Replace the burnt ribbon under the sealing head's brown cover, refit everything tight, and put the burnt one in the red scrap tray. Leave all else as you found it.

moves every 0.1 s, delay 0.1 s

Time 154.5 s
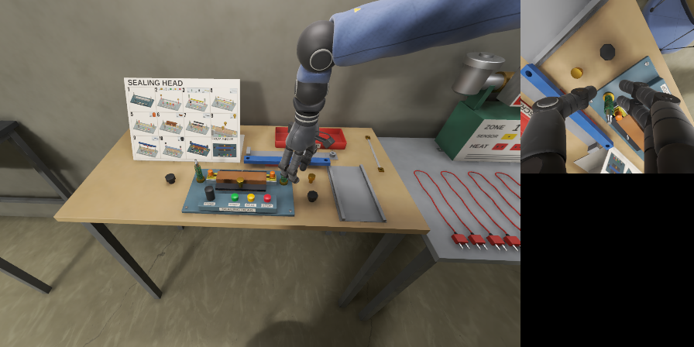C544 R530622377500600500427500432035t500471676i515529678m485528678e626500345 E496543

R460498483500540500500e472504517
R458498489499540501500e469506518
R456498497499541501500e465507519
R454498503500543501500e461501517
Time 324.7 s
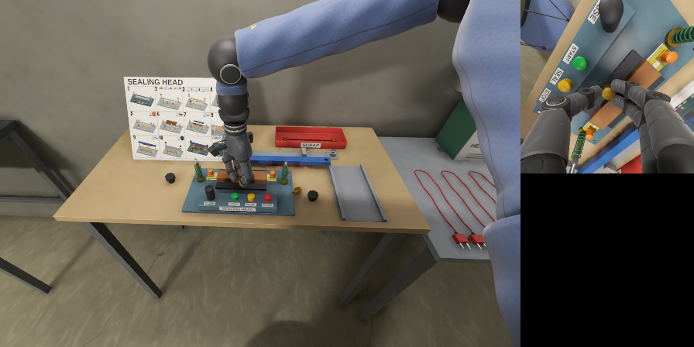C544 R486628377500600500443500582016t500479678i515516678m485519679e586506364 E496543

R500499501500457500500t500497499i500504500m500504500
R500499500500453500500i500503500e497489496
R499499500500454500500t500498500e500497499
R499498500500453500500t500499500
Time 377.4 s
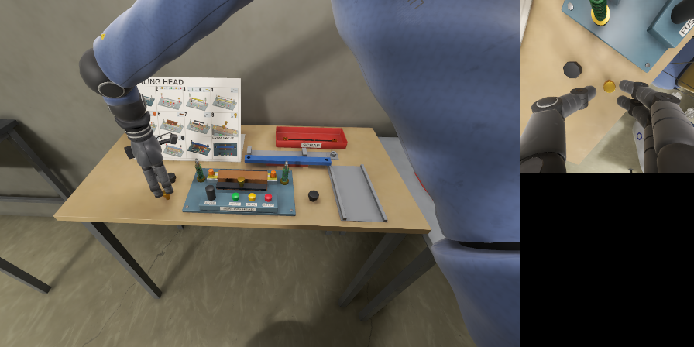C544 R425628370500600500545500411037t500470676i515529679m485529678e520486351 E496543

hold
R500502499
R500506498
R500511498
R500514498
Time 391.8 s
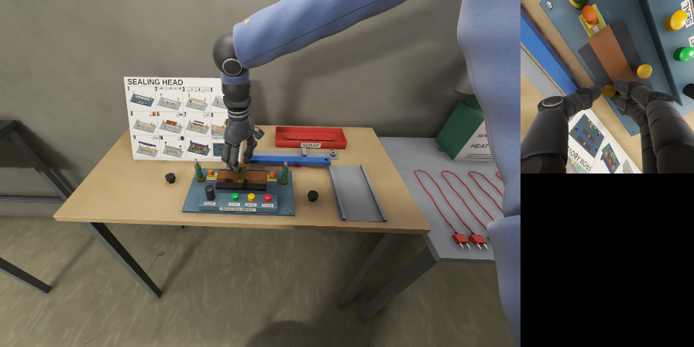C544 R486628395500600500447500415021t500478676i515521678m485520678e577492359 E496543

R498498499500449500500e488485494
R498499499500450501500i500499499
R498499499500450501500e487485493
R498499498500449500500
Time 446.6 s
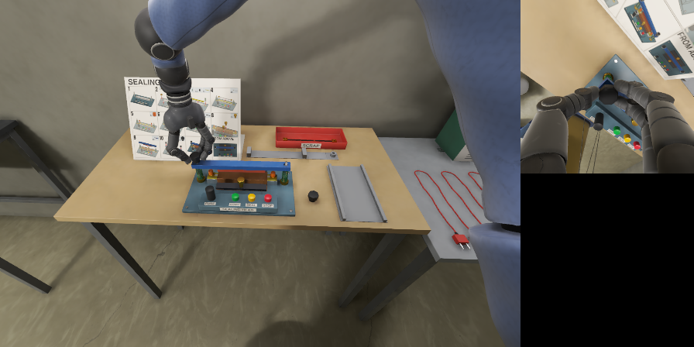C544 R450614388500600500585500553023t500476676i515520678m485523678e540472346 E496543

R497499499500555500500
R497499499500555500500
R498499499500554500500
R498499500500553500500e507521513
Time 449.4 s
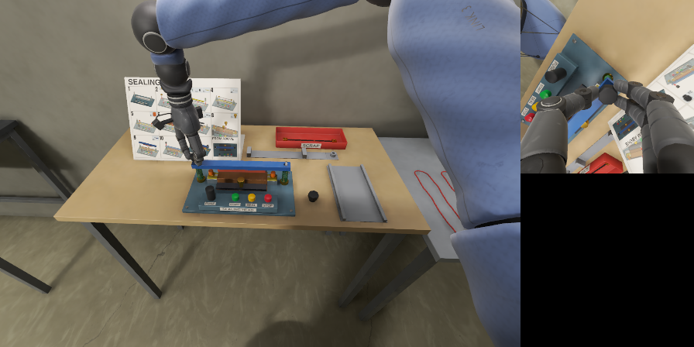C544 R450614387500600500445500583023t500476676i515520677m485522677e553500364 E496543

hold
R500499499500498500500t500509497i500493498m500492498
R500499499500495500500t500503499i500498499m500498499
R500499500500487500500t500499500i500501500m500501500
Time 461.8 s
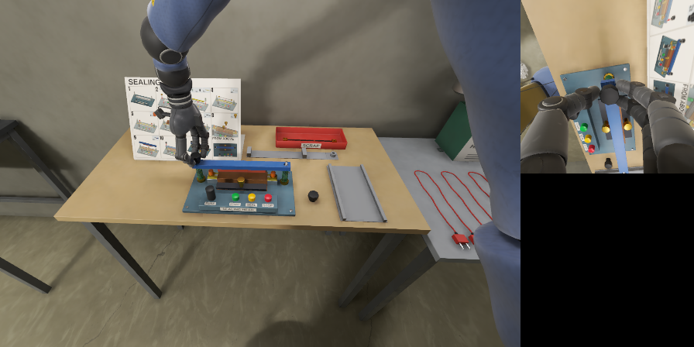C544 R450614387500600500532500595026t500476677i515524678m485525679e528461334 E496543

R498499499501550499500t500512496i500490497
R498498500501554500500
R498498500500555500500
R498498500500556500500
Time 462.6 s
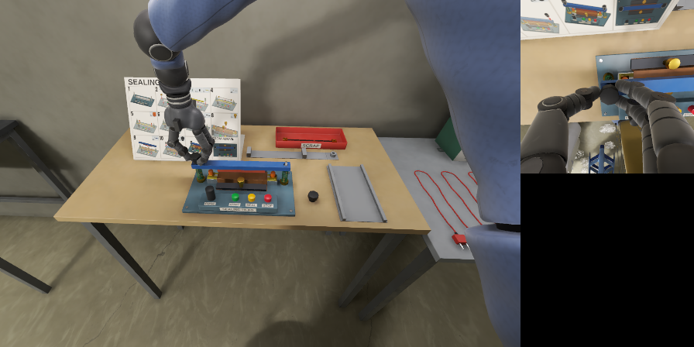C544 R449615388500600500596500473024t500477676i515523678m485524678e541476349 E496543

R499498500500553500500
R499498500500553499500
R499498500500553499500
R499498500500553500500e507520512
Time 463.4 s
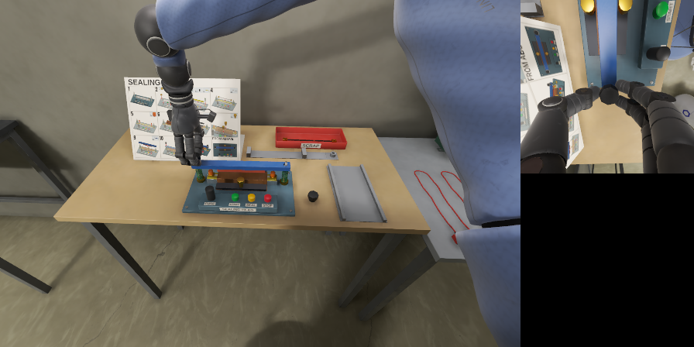C544 R450615388500600500477500403024t500477676i515523678m485524678e550492360 E496543

R499498499500551499500
R498498499500550500500
R499498499500550500500e505517507
R499498499500550500500
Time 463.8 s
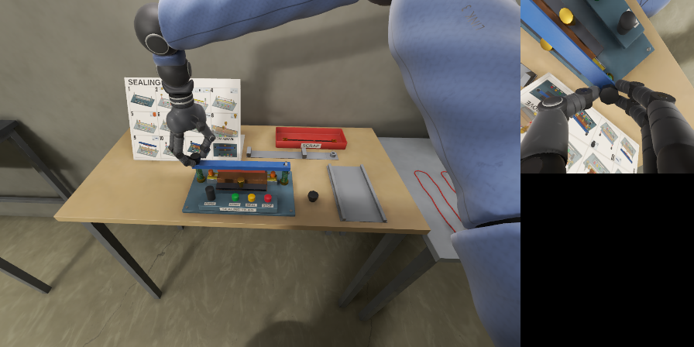C544 R451615388500600500417500444023t500477676i515523678m485523678e553500364 E496543

R498498499500551500500
R498498499500551500500e502516507
R498498499500551500500
R498498499501550500500
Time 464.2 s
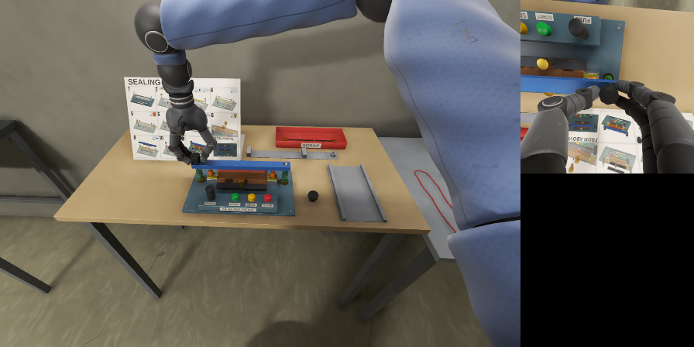C544 R451615387500600499401500514024t500477676i515522678m485523678e555506366 E496543

R498498499500545500500e498501500
R498498499500538500500e494480492
R498498499500528500500e492470488
R498498499500519500500e493476490
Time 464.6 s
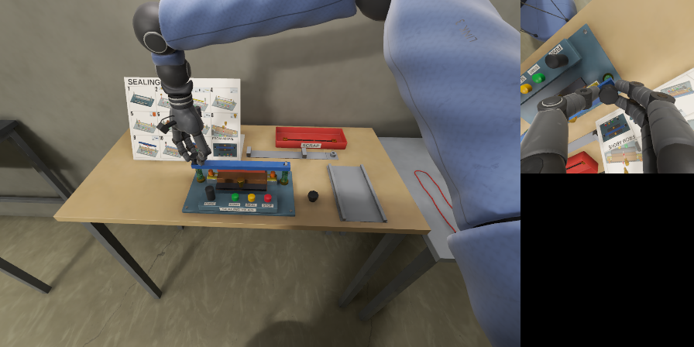C544 R451615387500600500427500568024t500477676i515522678m485523678e554506366 E496543

R499498499500511500500
Re498495498
hold
hold
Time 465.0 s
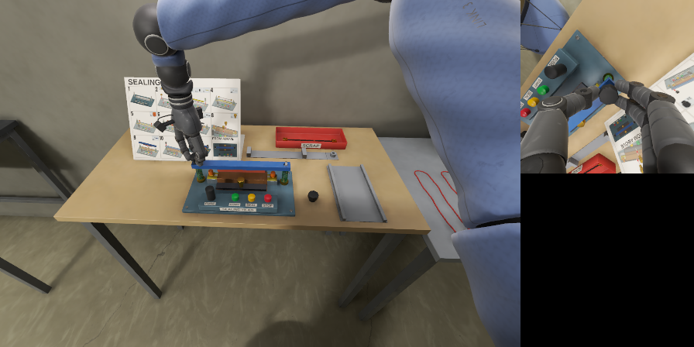C544 R451615387500600499437500578024t500477676i515522678m485523678e553499363 E496543

Ri500492497m500491498
R499498499501498500500t500506498i500496499m500496499
R499498499501495500500t500499500i500501500m500500499
R499498500500487500500t500498500i500502500m500502500
R499498500500478500500t500497500i500503500m500503500
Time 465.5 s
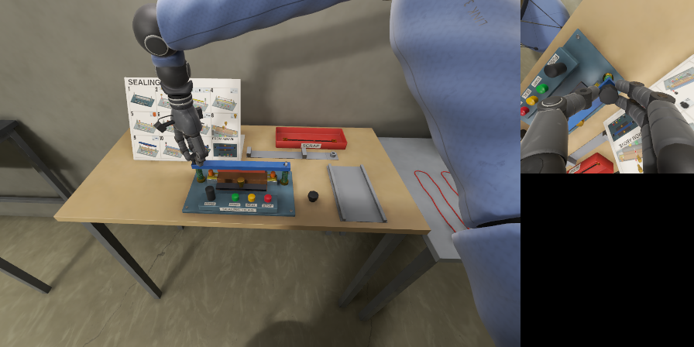C544 R451615387500600500435500576025t500476677i515523678m485523678e553498363 E496543

R500499500500466500500t500497500i500503500m500503500e496490495
R500499500500456500500
R500498500500451500500e493484491
R499499500500449500500
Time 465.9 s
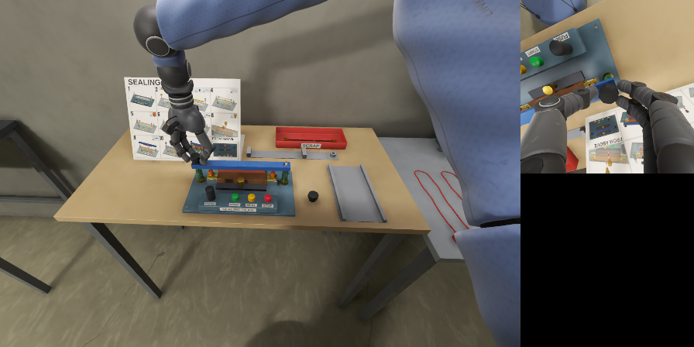C544 R451615388500600500408500538032t500472677i515526678m485526678e551494361 E496543

R499499500500449500500e491483490
R499499500500449500500
R498498500501448500500e490483490
R498499500500447500500e489483489
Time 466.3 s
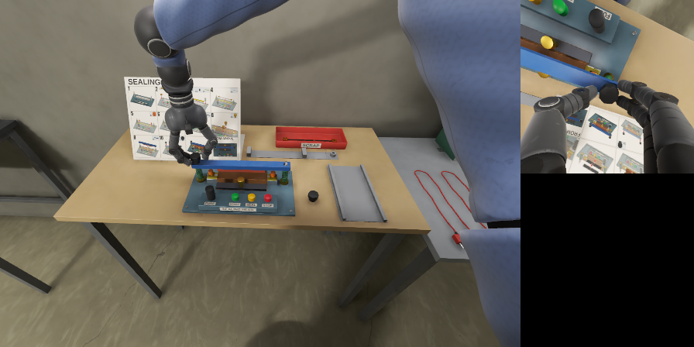C544 R451614388500600500406500466033t500472677i515527678m485527678e548486356 E496543

R498499500500447500500
R498500500500447501500e487484487
R498499499500447501500
R498498499500446500500
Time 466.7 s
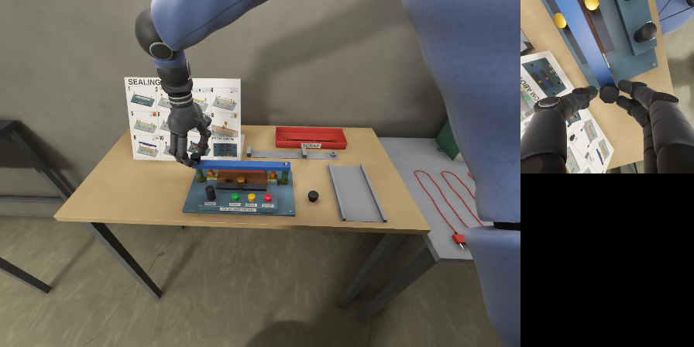C544 R450615389500600500457500410033t500472677i515527678m485527678e543478351 E496543

R498499499500446500500e483484486
R497499499500447500500
R498499498500447501500
R498499498500447501500e483485484
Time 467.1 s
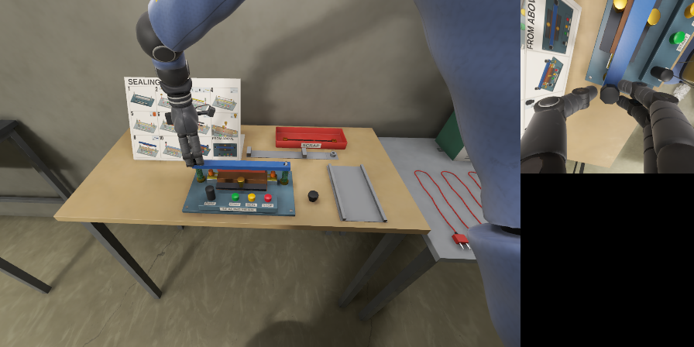C544 R450615389500600500533499406033t500472677i515527678m485527678e536470344 E496543

R499499498501446501500
R498498497501447500500
R499498497500446500500e480488483
R499499497500447500500
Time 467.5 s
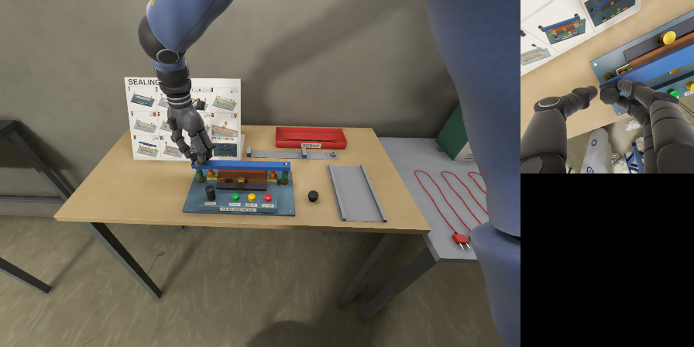C544 R449615388500600500590500456033t500472677i515527678m485527678e529463337 E496543

R500500497500447501500
R500499497500447501500e479491483
R500498498500453500500e489497492
R500498498500462500500e505505507
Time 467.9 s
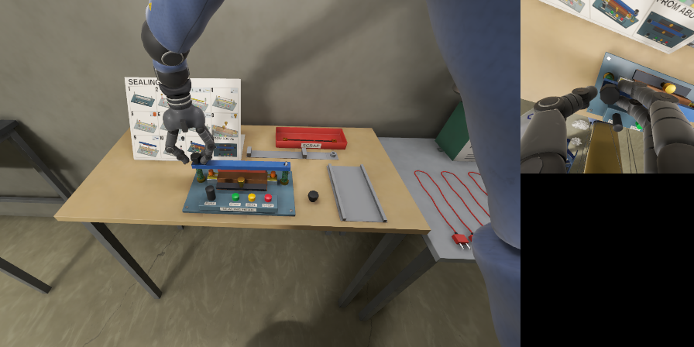C544 R449615387500600500595500532033t500472677i515527678m485527678e520458329 E496543

R500500499500473500500e515510516
R500499500500482500500e513510515
R500498499500491500500
R499498498500497500500
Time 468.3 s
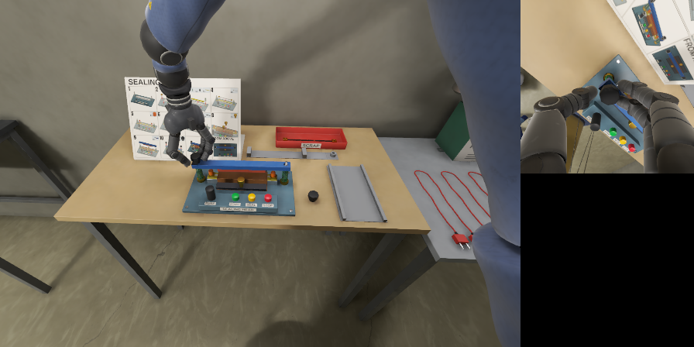C544 R449615387500600500573500569033t500472677i515527678m485527678e524460332 E496543

hold
hold
R499500499500501500500t500502500i500498500m500498500e504506508
R499500499500502500500t500505500i500494500m500495500e508509511
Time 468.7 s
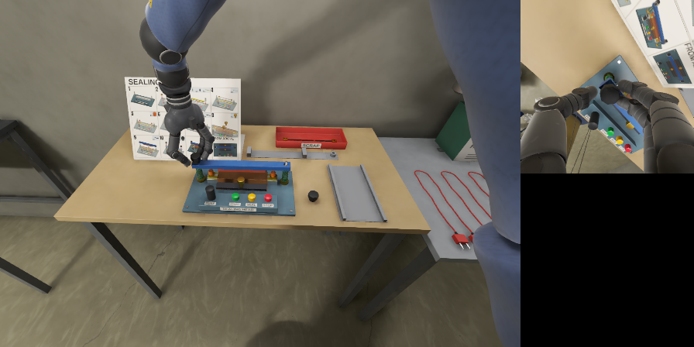C544 R449614387500600500571500571033t500472677i515527678m485527678e525460332 E496543

R500499500500504500500t500505500i500498500m500499500e509509512
R499498499500508500500t500505500i500500499e510510513
R498499499500516500500t500501500i500498500m500499500e517517521
R498499499500525500500t500508497i500492498m500492498e526528530
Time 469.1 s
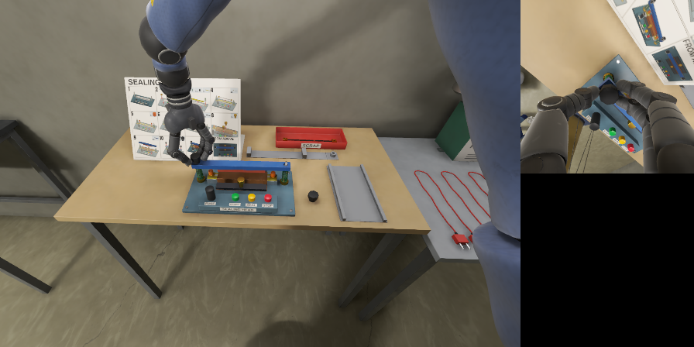C544 R449615387500600500575500566027t500476677i515525678m485526678e529463336 E496543

R499499500500537500500t500515494i500485496m500485495e527532532
R499499500500547499500t500520491i500481493m500480493
R499499499500552499500i500483494
R498499499500554499500t500520492
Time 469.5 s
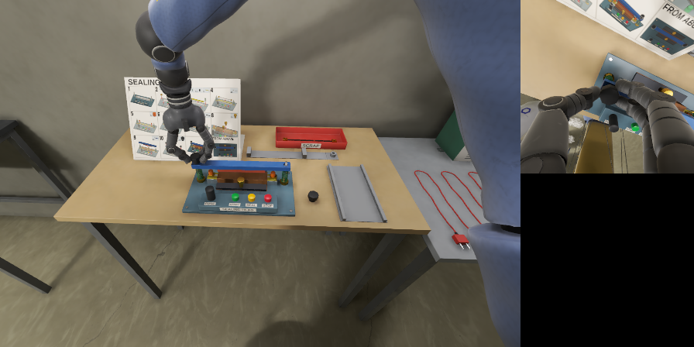C544 R449615388500600500598501522023t500478676i515522678m485524678e539473347 E496543

R499498499500555500500
R499498499500554500500e510522515
R499498499500553500500
R498498499500553499500
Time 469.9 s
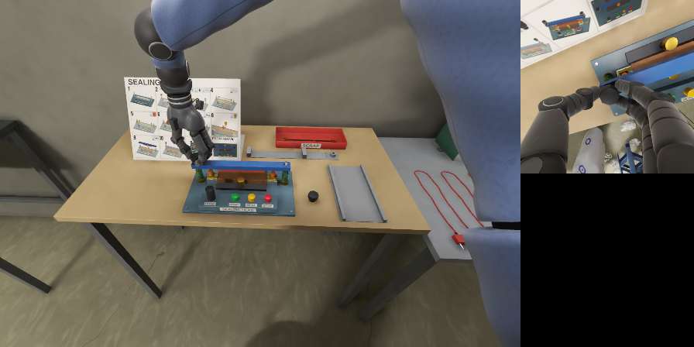C544 R449615388500600500584500446023t500478676i515522678m485524678e545482354 E496543

R498498499500552499500e506520512
R498498499500551500500
R498498499500550500500e506517510
R498498499500547500500e502510505
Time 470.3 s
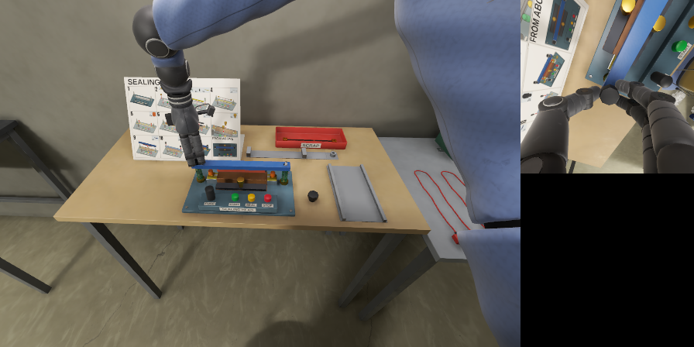C544 R450615389500600500524500403023t500478676i515522678m485524678e549490359 E496543

R498498499500545500500
R498498499500547500500e504514507
R498498499500550500500
R498498499500552500500
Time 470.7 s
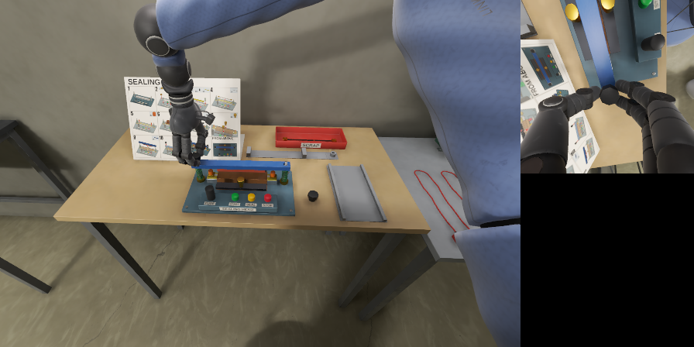C544 R451615389500600500457500410023t500478676i515522678m485524678e551494361 E496543

R497498499500551500500e504516507
R497498499500546500500e499501500
R497498499500540500500e497496498
R497498499500531500500e497493497
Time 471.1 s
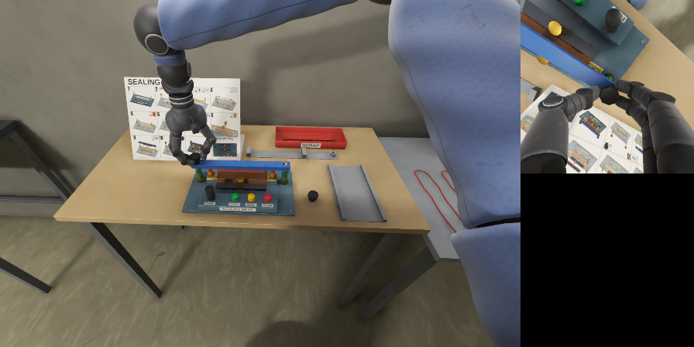C544 R451615388500600500408500461023t500478676i515522678m485524678e552499363 E496543

R497498500500524500500e497491496
R498498500501520500500
R498498500501519500500
R498498500500519501500
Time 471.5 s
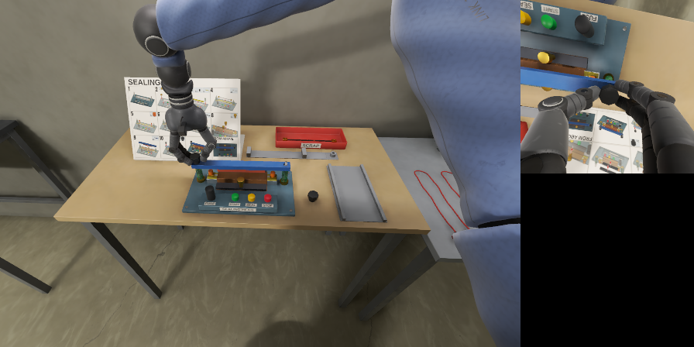C544 R451615388501600500400501499023t500478676i515522678m485523678e552496362 E496543

R498498500500519501500e502506503
R498498500500519500500
R498498500501519500500e498498499
R498498500501519500500
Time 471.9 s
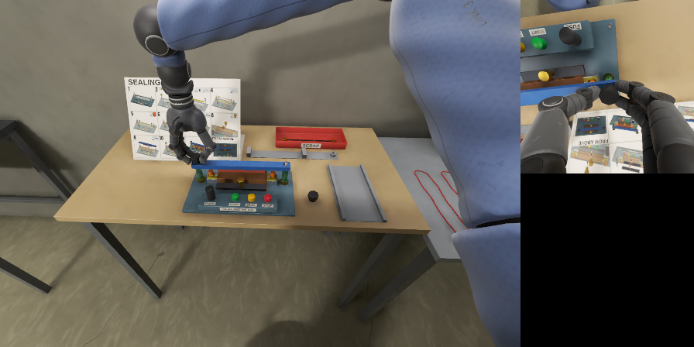C544 R451615387500600500404500526023t500478676i515522678m485523678e552499363 E496543

R498498500500519500500e500501500
R498498500500519501500e499497499
R498498500500519500500e497491496
R498498500501519500500
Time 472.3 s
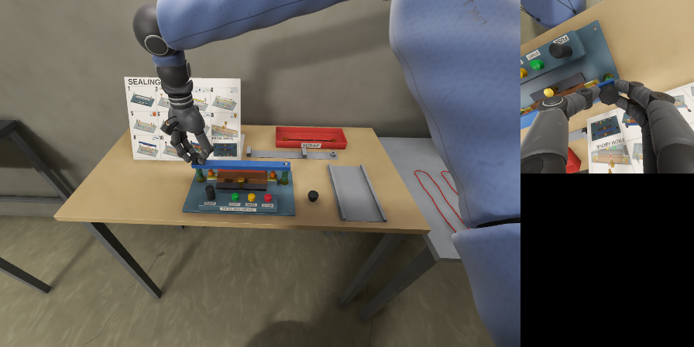C544 R451615387500600500415500552023t500478676i515522678m485523678e552498363 E496543

R498498500501518500500
R498498500500514500500e501504502
R498498500500509500500
R498498500501507500500
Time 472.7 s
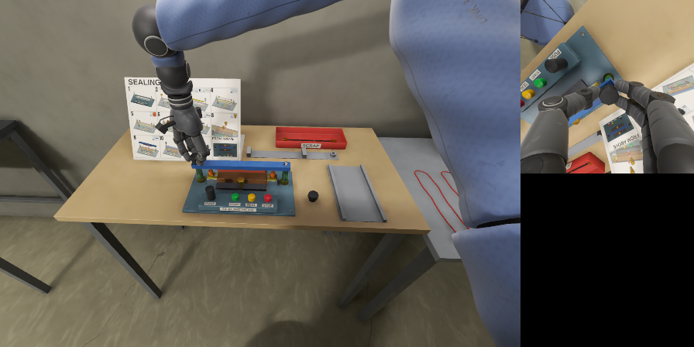C544 R451615387500600500430501571022t500478676i515522678m485523678e552497363 E496543

R499499499500499500500
hold
hold
hold
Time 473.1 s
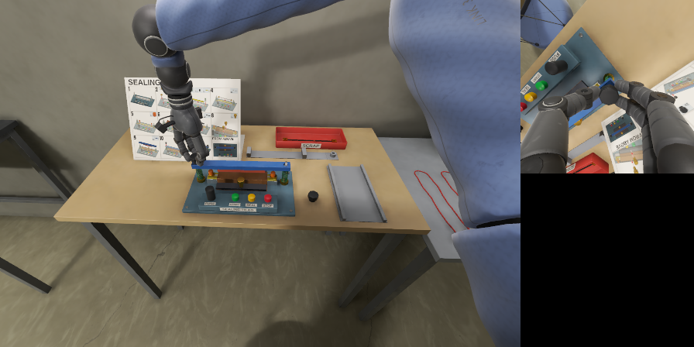C544 R451615387501600499431501573022t500478676i515522678m485523678e552498363 E496543

hold
Rt500517493i500488496m500486495
Rt500506498i500495499m500495499
R499498499t500499500i500501500m500501500
Rt500498500i500502500m500502500
Rt500497500i500503500m500503500
Rt500497500i500504500m500504500
Rt500491500i500509500m500508500
Rm500505500
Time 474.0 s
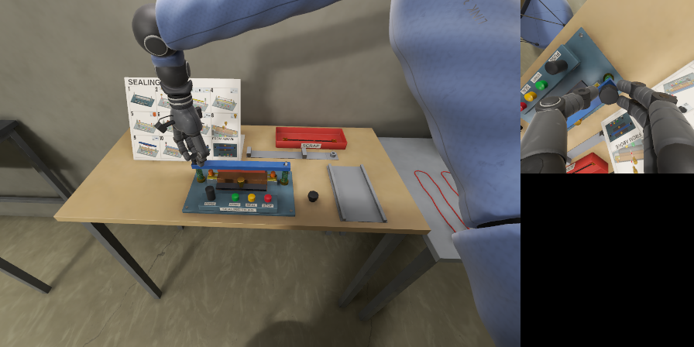C544 R451615387500600499431501572032t500473677i515526678m485528678e552497363 E496543

Ri500505500
Rm500501500
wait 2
R499497499
R499492499
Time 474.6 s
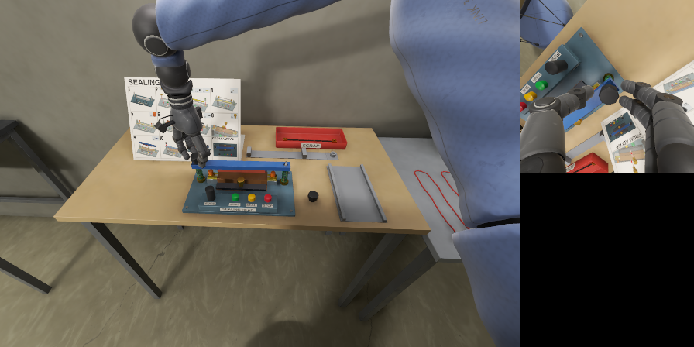C544 R451615387500600499431501572044t500466677i515532678m485532678e552497363 E496543

R500486499500498500500
R503478498500493500500
R508473497500489500500
R521478494500483500500e519481491
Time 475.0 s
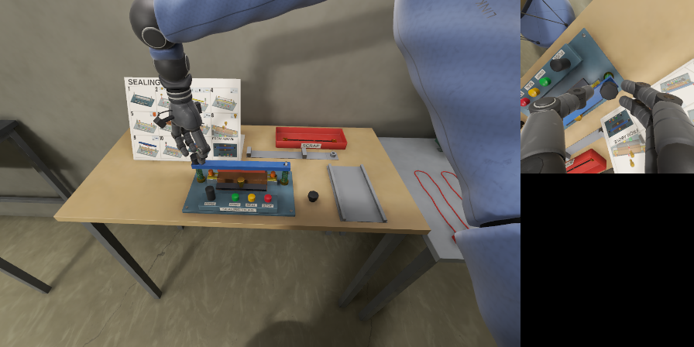C544 R451610387500600499428501569044t500466677i515532678m485533678e553494361 E496543

R536489492500478500500e531483491
R547498490500474500500
R551504489500472500500
R552507489500471499500e545494492
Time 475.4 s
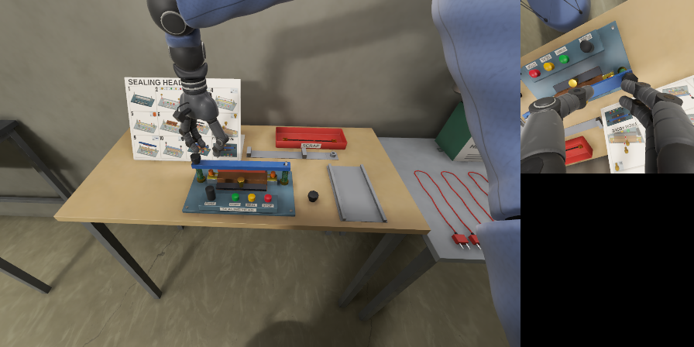C544 R465604384500600500411500545044t500466677i515532678m485533678e566487357 E496543

R552508488499470499500e544494490
R552507488499470499500e545495489
R552507488500471500500e546497487
R552507489500471500500e546498486
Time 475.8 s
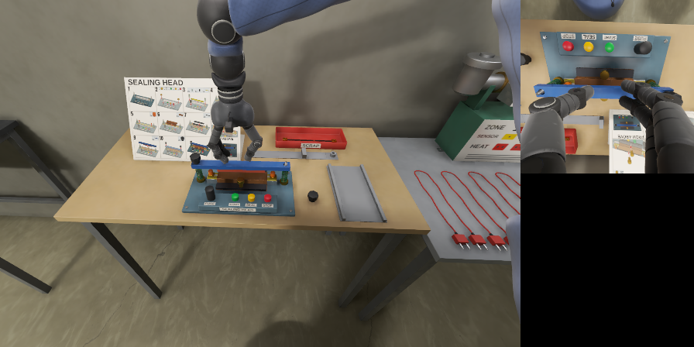C544 R487608380500600500400500503044t500466677i515532678m485533678e586484353 E496543

R552507489500470499500e545500485
R552507489500470499500e545501484
R552507489500470499500e545501481
R552507489499470499500e545502480
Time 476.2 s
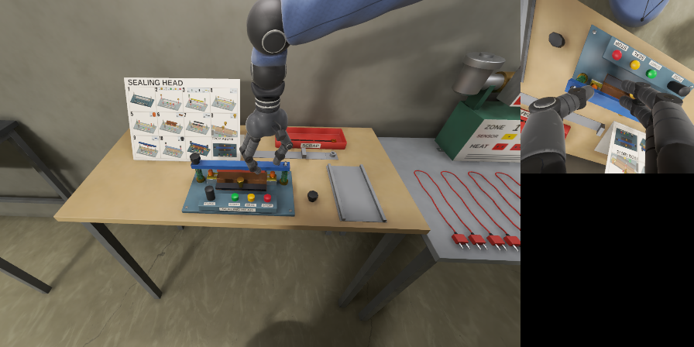C544 R509612375500600501408500461044t500466677i515532678m485533678e605483346 E496543

R551508489499470500500e545505479
R550511489500470500500e543509480
R548517489500471499500e544520485
R539524491500474499500e541534494
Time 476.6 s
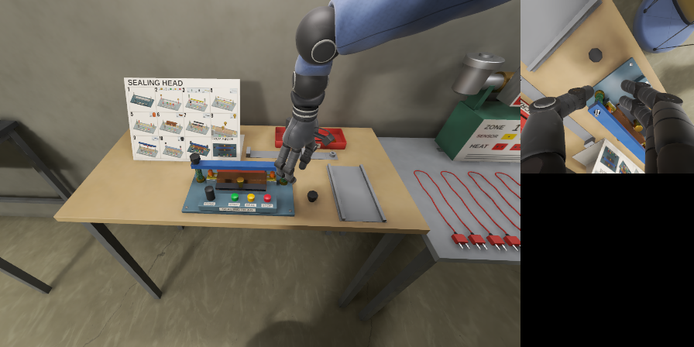C544 R531616371499600500434500425044t500466677i515532678m485533678e625485337 E496543

R528530494500477500500
R515527497500481500500
R505518497500486499500
R500507498501493499500
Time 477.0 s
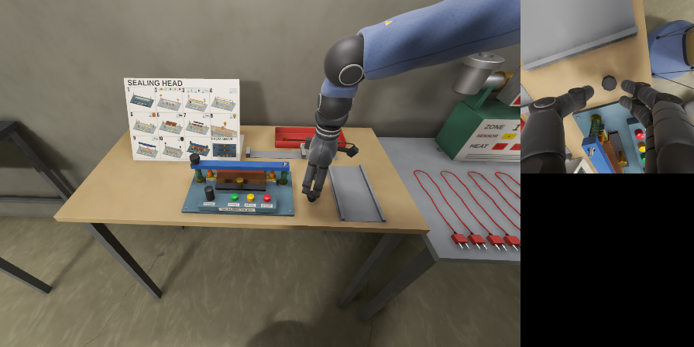C544 R544628369499600499463499407044t500466677i515532678m485533678e637496335 E496543

hold
hold
hold
R499499499
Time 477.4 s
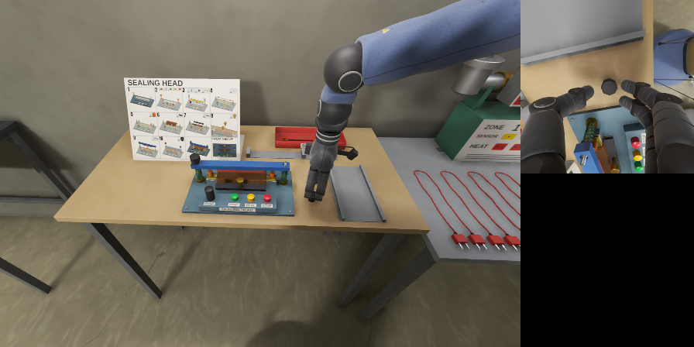C544 R545630368500600500469500405044t500466677i515532678m485533678e637497336 E496543

R498501499
R498504499
R499509499
R500514499e506523507
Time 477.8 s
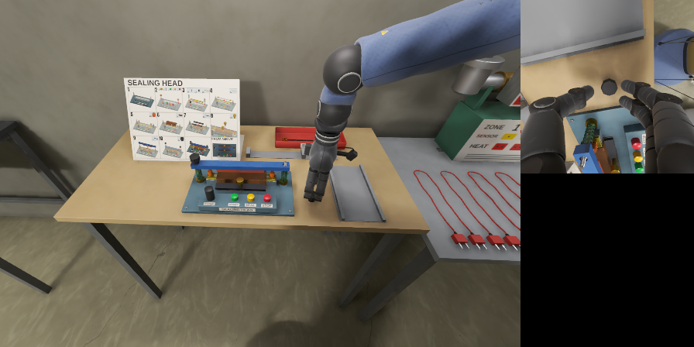C544 R544631368500600500469500405044t500466677i515532678m485533678e637498337 E496543

R500516499e508529508
R499514498e506522506
R499508499
hold
